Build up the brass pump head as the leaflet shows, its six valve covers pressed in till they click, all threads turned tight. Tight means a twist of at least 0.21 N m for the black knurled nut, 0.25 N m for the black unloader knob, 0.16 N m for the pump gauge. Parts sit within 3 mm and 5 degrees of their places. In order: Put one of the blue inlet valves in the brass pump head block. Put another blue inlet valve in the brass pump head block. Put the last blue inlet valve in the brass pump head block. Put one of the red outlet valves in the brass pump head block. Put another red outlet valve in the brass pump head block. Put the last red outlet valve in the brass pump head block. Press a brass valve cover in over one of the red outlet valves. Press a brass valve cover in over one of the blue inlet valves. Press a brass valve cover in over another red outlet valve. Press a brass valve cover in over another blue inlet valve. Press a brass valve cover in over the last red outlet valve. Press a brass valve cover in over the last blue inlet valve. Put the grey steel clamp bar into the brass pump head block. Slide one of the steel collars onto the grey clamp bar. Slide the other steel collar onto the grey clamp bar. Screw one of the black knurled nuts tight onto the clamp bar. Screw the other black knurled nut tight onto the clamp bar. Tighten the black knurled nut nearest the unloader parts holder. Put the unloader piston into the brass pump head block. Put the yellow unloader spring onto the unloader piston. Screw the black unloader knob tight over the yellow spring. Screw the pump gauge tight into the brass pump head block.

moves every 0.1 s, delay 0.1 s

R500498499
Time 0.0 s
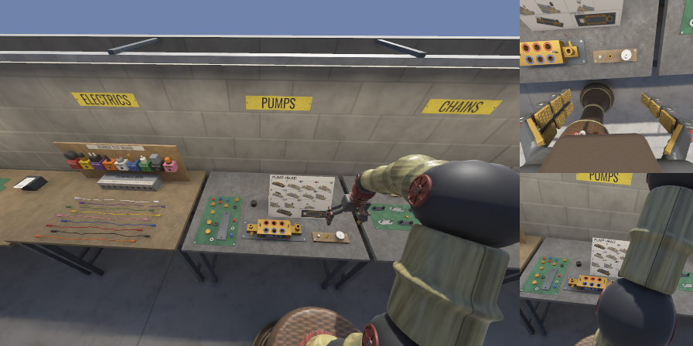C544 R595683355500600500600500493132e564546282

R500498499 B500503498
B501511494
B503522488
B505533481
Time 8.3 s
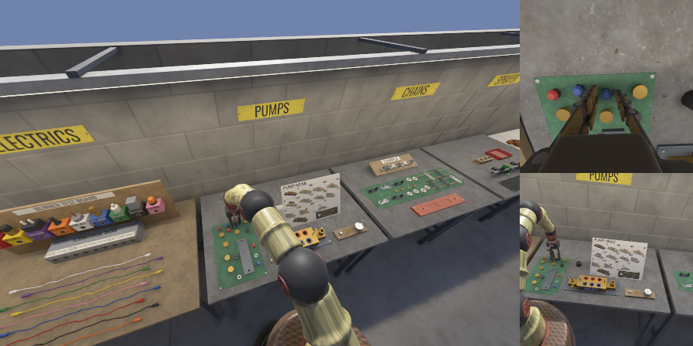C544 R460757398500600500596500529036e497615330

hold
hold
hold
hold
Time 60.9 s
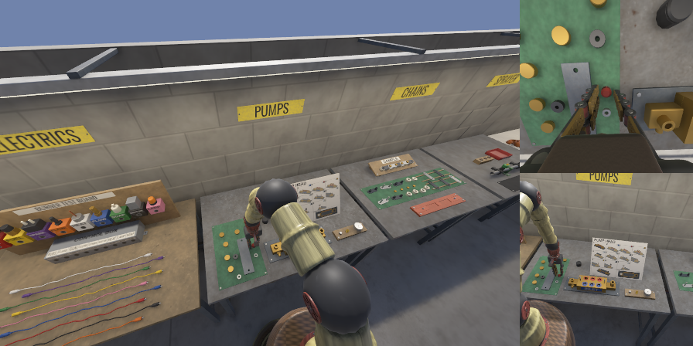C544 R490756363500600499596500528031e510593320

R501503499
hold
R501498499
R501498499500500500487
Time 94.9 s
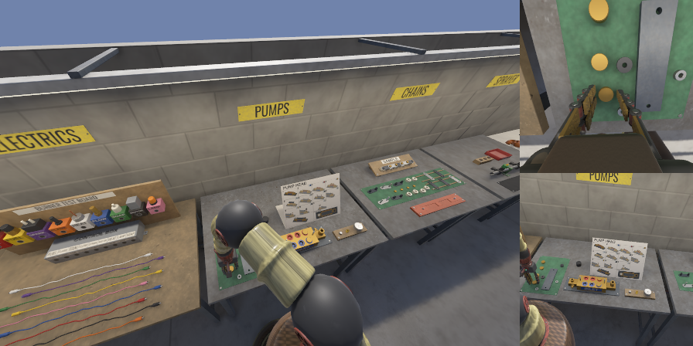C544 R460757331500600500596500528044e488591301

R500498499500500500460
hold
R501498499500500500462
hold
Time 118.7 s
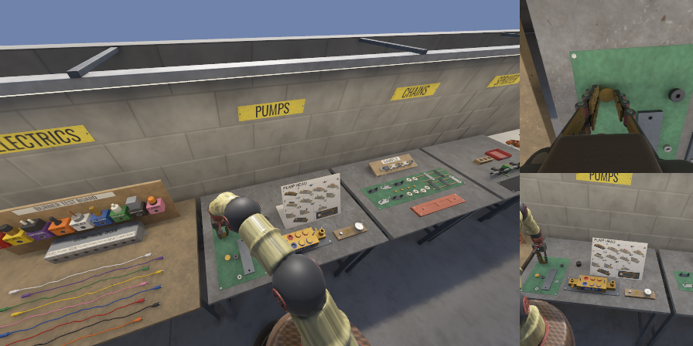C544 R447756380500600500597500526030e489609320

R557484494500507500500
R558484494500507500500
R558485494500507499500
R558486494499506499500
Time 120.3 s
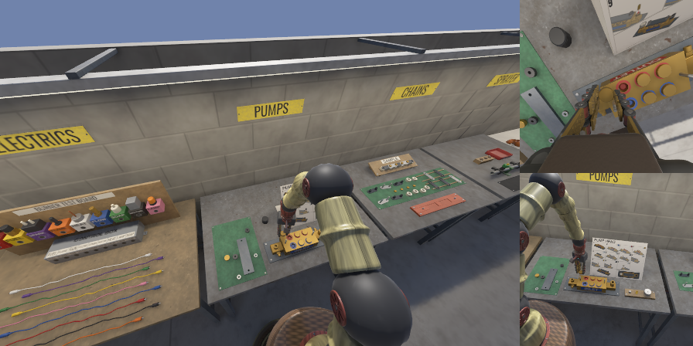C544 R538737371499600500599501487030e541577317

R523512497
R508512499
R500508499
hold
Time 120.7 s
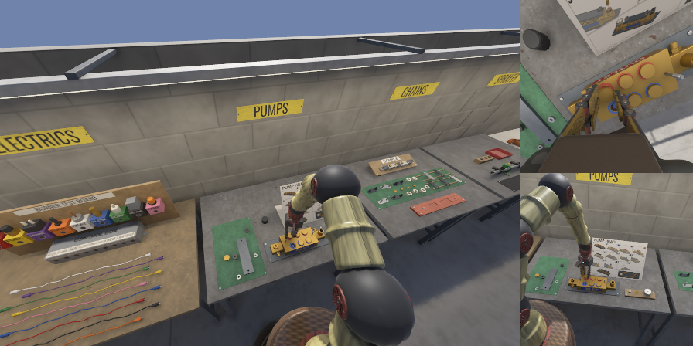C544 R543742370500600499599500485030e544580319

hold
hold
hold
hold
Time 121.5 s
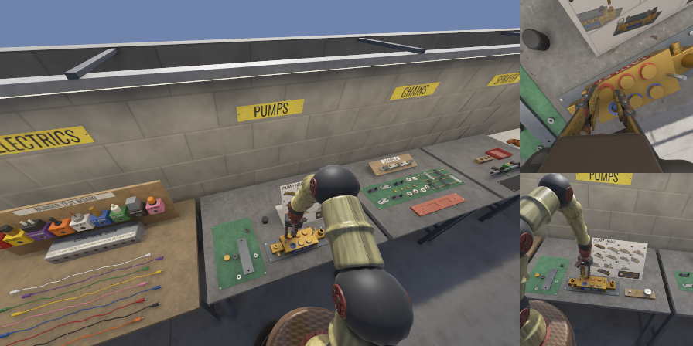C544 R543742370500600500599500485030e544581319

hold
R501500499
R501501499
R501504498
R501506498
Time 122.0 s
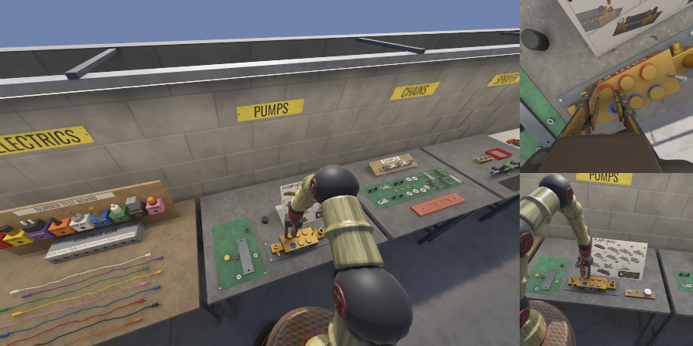C544 R543743370500600500599500485030e544581320

R501508498
R501509499
R501510498
R501512498
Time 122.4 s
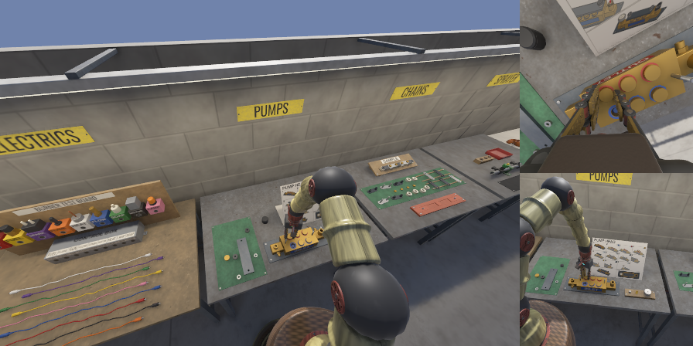C544 R543746371500600500599500485030e544584322

R501513498
hold
hold
R501506498
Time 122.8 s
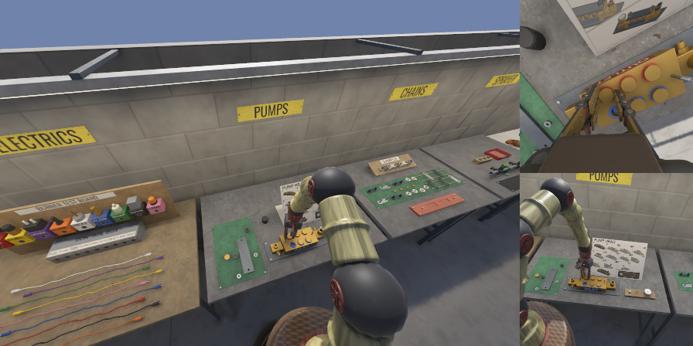C543 R543746373500600500599500485030e544585325

R501501499
R501498499
R501496499
hold
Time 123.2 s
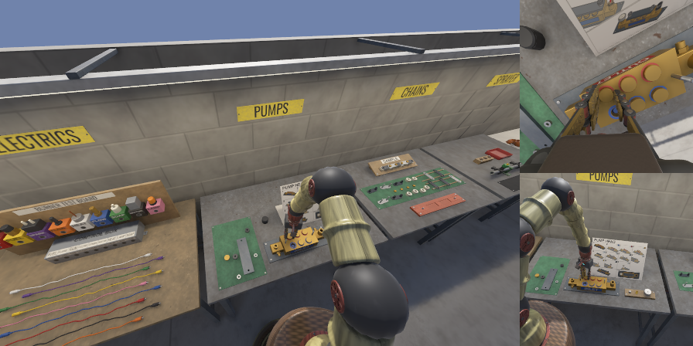C544 R543746370500600499599500485030e544584322

hold
R501497499
R501498499501500500510
R501498499501500500507
hold
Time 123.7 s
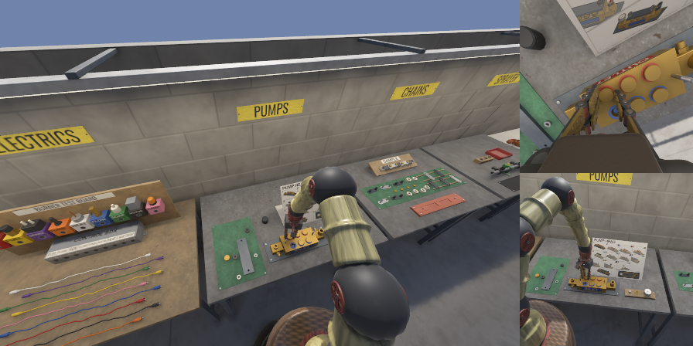C544 R543746370500600500599500485030e544584321

hold
hold
hold
hold
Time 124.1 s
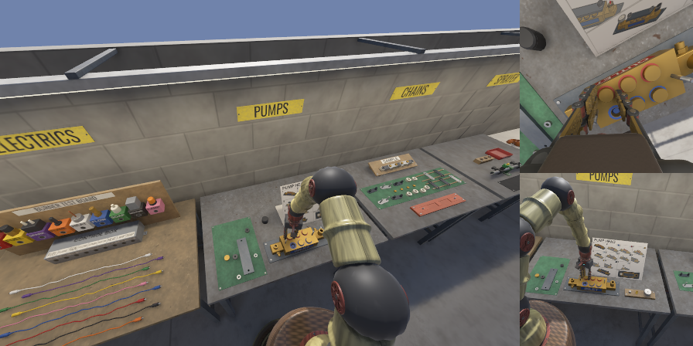C544 R543746370500600500599500485037e544583321

hold
hold
hold
R501498498
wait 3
R501491499
R499481498500500500507
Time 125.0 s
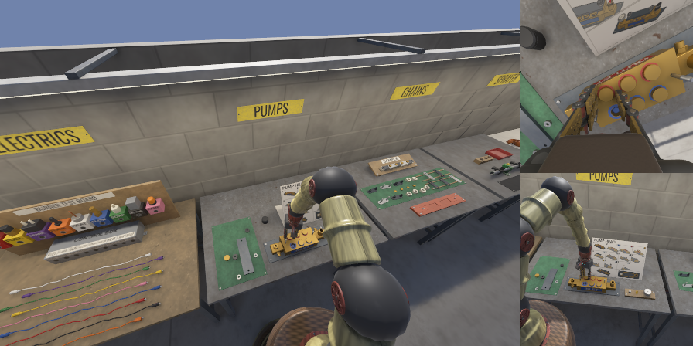C544 R543745370500600500599500485037e544583321

R492469497500497500500
R482464493500493500500
R466471490500489500500
R454484485499486500500
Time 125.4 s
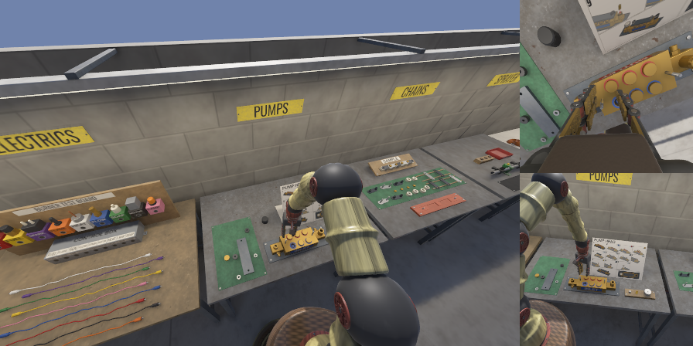C544 R536733368500600501600500494044e540573314

R447497484499485500500
R446501485500485501500
R447503484500484501500
R448502484500484501500
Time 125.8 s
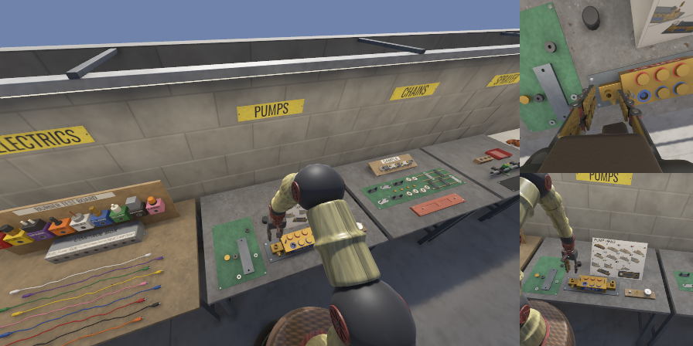C544 R515733362501600500599499515044e528573311

R448502484500485501500
R447502484500485501500
R447502484500484501500
R447502484500484501500
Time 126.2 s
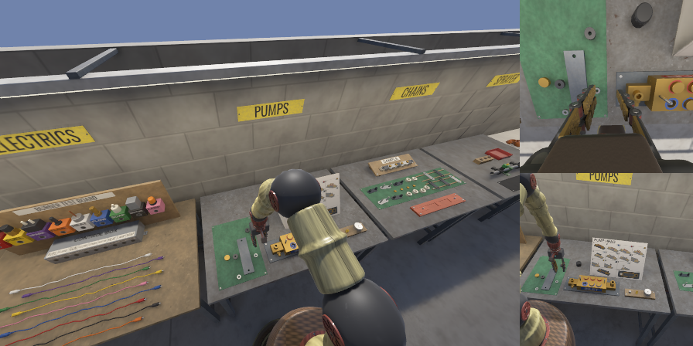C544 R493734357501600500593499536044e515574308

R447503484500485501500
R447503484500485501500
R447502484499485501500
R448503483499485501500
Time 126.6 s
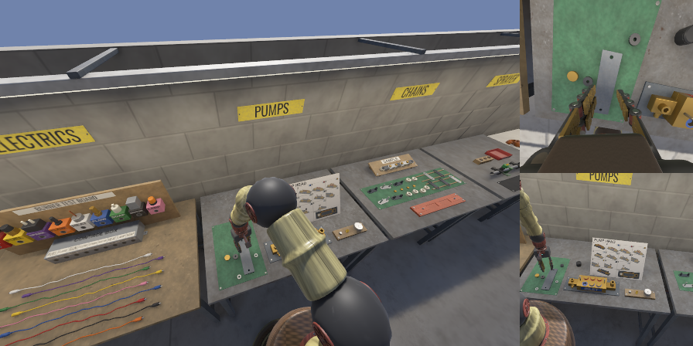C544 R472736351501600500583499555044e502577304

R449509485500484501500
R455518486500485501500
R470528490500489501500
R486534495500494501500
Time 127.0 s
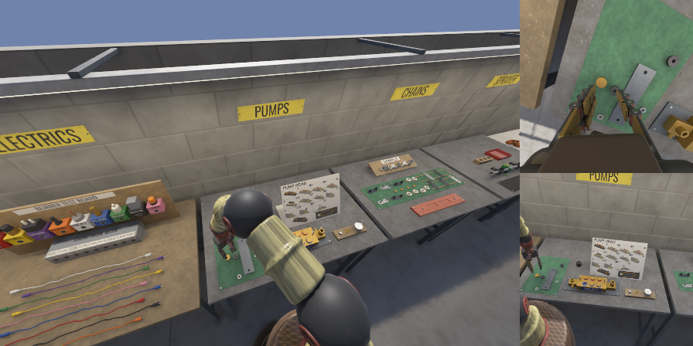C544 R454743346501600500571499571044e491585303

R498529498
R502518500
R502507500
hold
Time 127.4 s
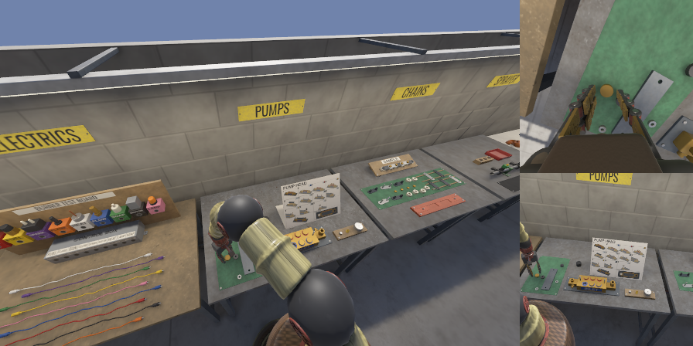C544 R453752345501600500569500572044e488592305

hold
hold
hold
hold
hold
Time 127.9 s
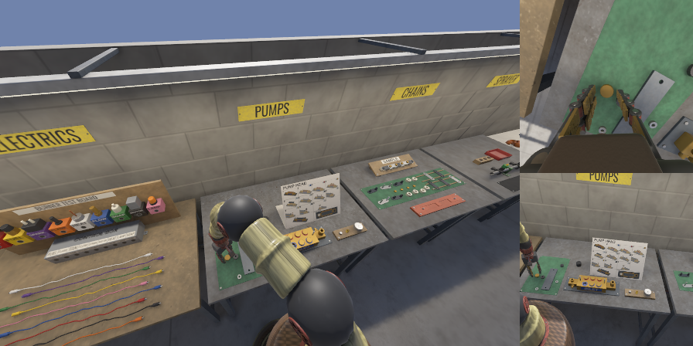C544 R453752346500600500569500572044e488592305

Re497501506
hold
R501498499
R502498499
hold
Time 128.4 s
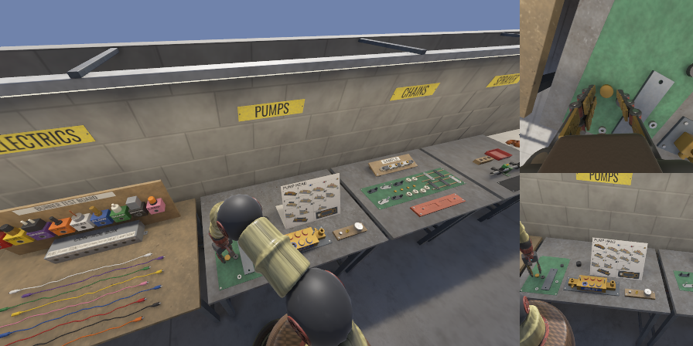C544 R453752346500600500569500572044e488592306

hold
R501506499
R501513499
R502514498500499500500
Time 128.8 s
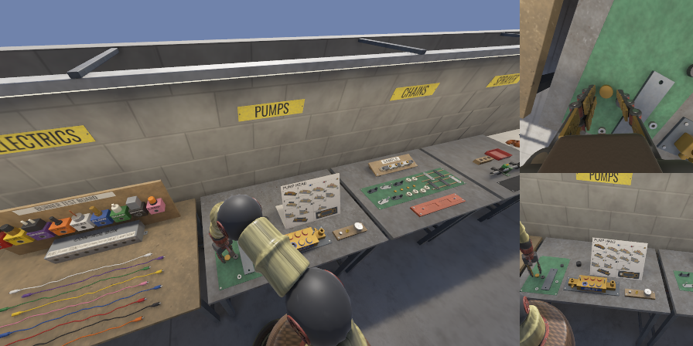C544 R453755346501600500569500572044e487594307

R501508499
hold
hold
hold
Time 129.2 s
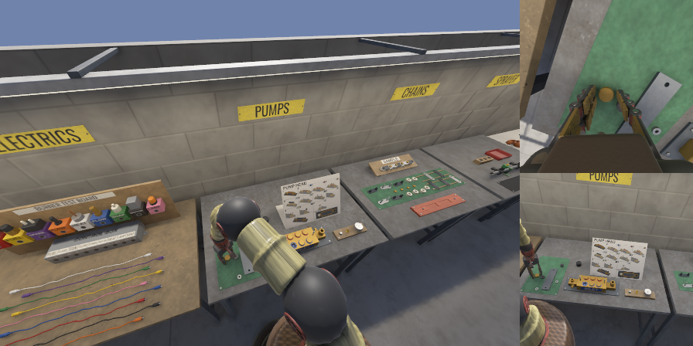C544 R453757346500600500569500573044e487596307

R501498499500500500460
R500499500500500500460
R500499500500500500460
R501498499
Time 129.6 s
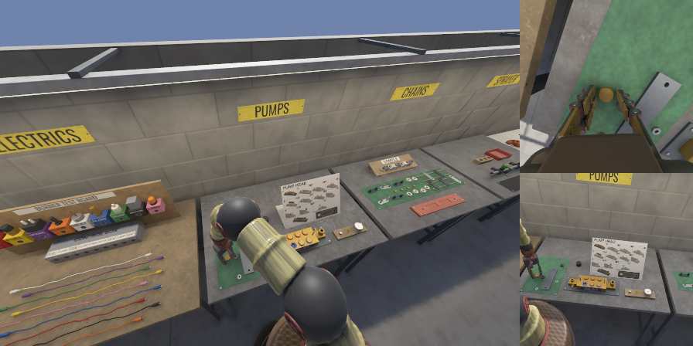C544 R453758346501600500569500573043e486596308

hold
R501498498500500501462
R501498499
R501498499
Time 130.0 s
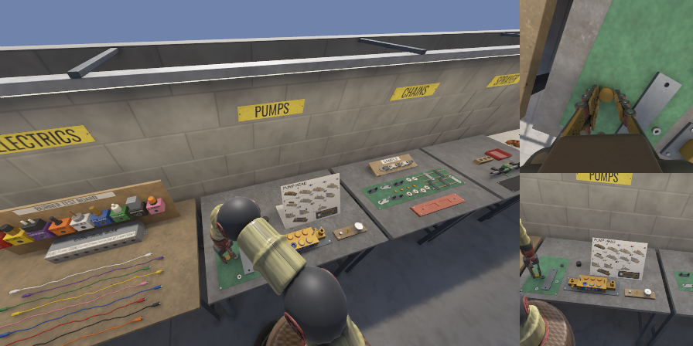C544 R453757346500600500569500573031e487596308

hold
hold
hold
hold
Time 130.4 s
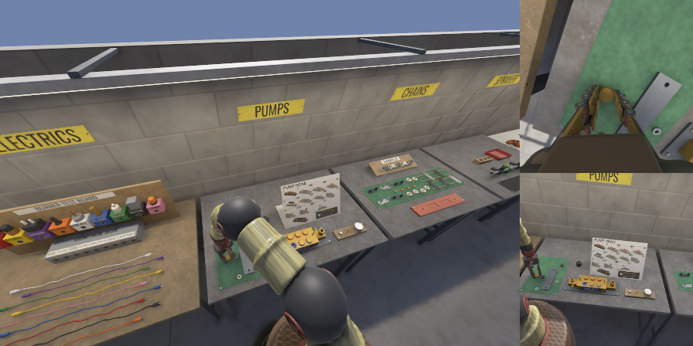C544 R453757346500600500569500573030e487596308

R501490499
R502481499
R509467501501501500500
R520459501
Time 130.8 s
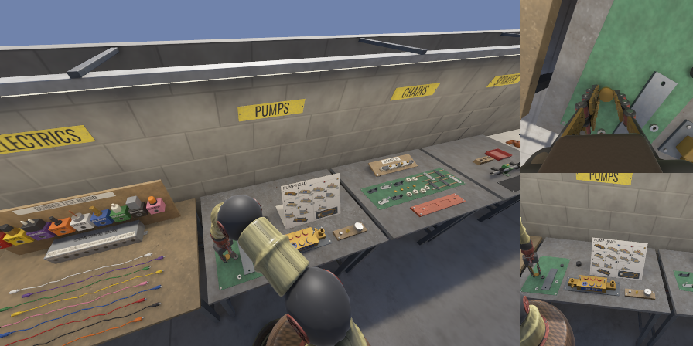C544 R455751346500600500569500572030e489590306

R535462503500501500500
R547472505499501499500
R555483507499502499500
R556487508
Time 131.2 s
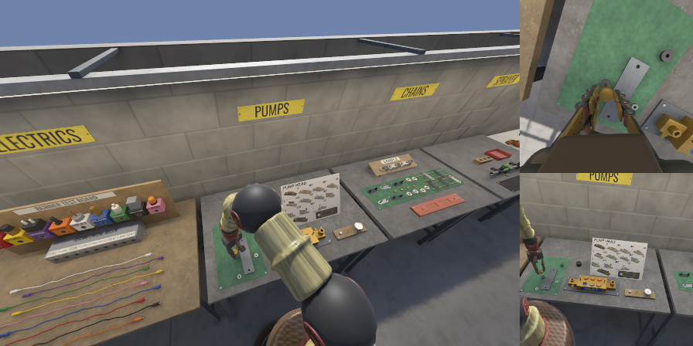C544 R471739349499600500570500571030e501579305

R556489507500501499500
R556489507500501499500
R557489506
R557489506500502499500
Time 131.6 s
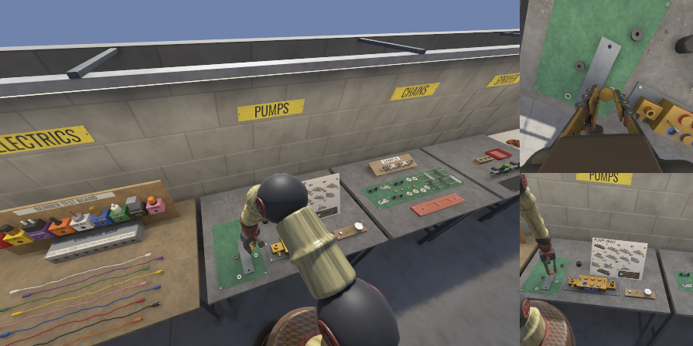C544 R493736351499600500571501570030e515573307

R557489507
R557489507
R557489507500501499500
R557489507500502499500
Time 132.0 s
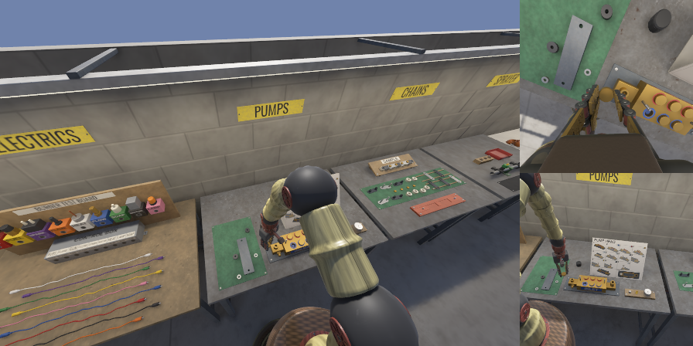C544 R515732354499600500573501569030e528569307

R557489507
R557490507500501499500
R556495508501501499500
R553505507501502499500
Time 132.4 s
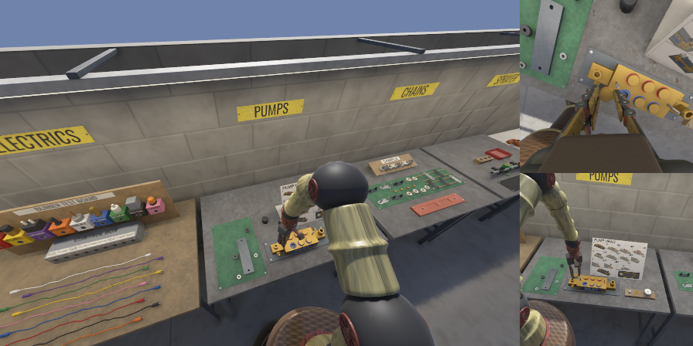C544 R537729357499600500574501567030e541567307

R537520505
R519531502
R506529500500500499500
R501519500
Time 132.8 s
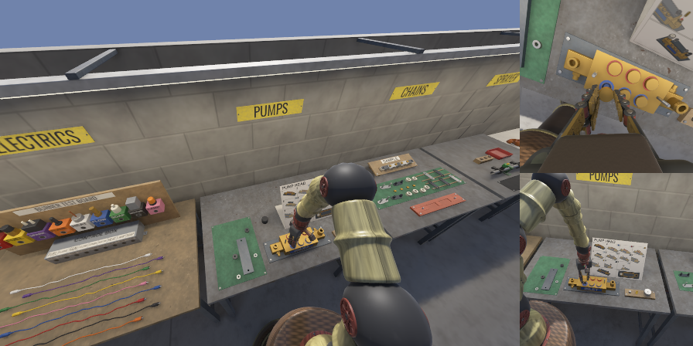C544 R547739358500600499575501566030e546575314

R500507499
hold
hold
hold
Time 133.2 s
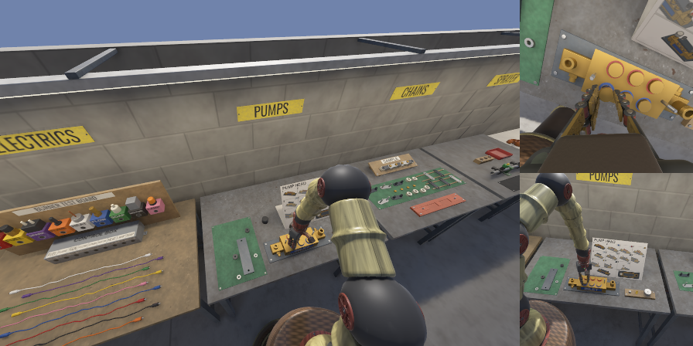C544 R547741358500600500575500566030e547576315

hold
hold
hold
R500499499
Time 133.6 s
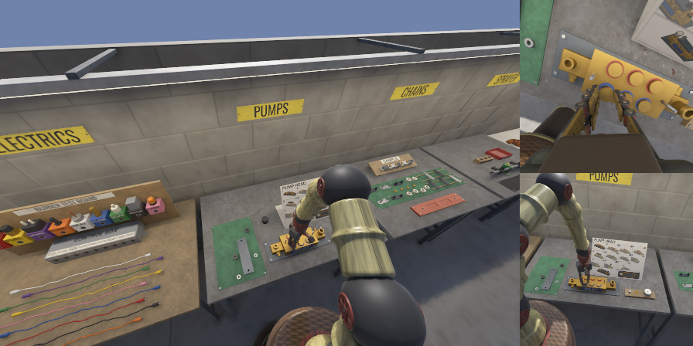C544 R547741358500600500575500566030e547576315

hold
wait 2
R501500499
R500502499
R500504499
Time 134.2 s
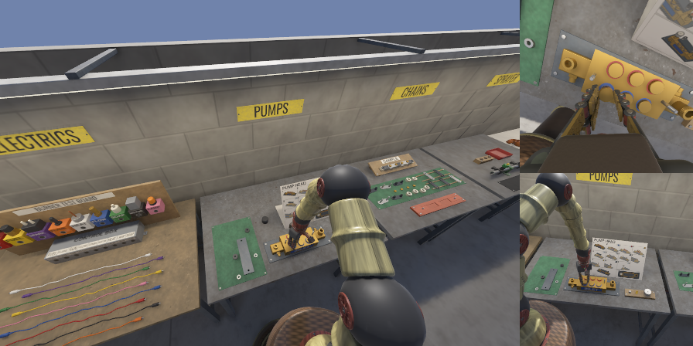C544 R547742358500600500575500566030e547577316

R500505499
R501508499
R501510498
R501512497
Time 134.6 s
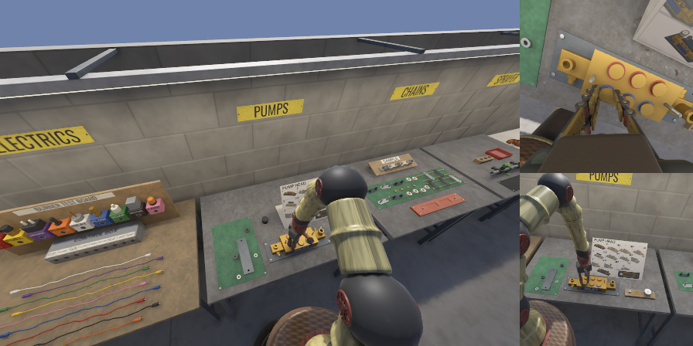C544 R547745358500600500575500566030e546580317

R501512497
R501513497
hold
hold
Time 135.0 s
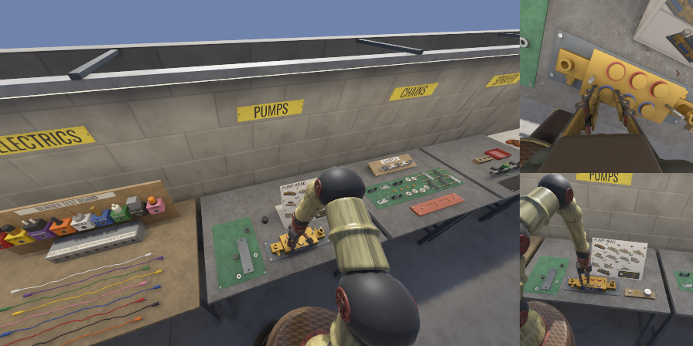C543 R547746360500600501575500566030e547581320

hold
hold
R501506498
R501501498
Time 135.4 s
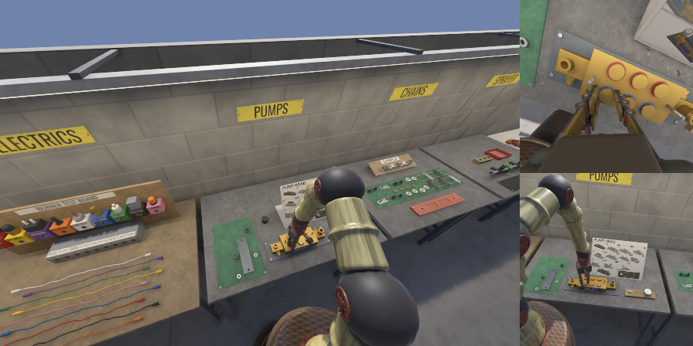C543 R547746360500600500575500566030e547581320

R501498498
R501497498
hold
hold
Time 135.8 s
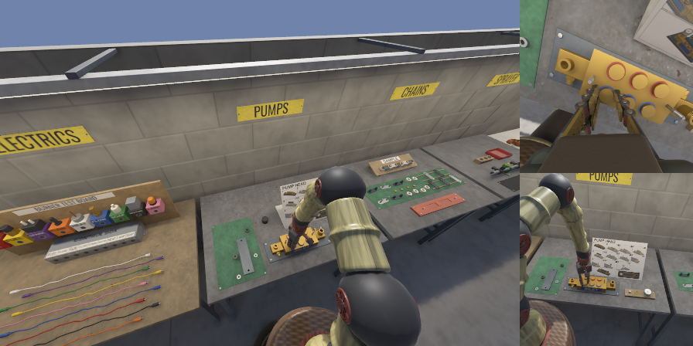C544 R547746358500600500575500566030e547580317

hold
hold
R501498499500500500510
R501498499500500500507
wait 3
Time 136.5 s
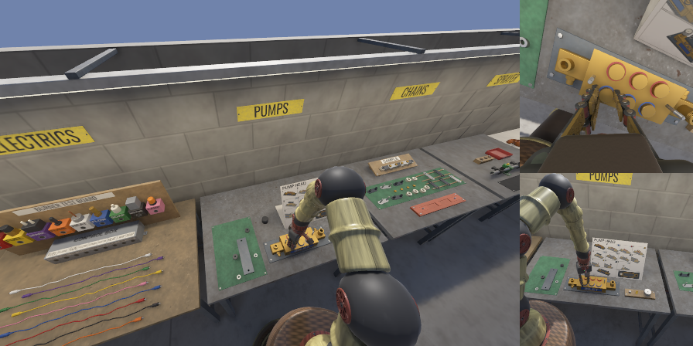C544 R547746358500600500575500566032e547580317

hold
hold
hold
R501491499
R500482498500500500528
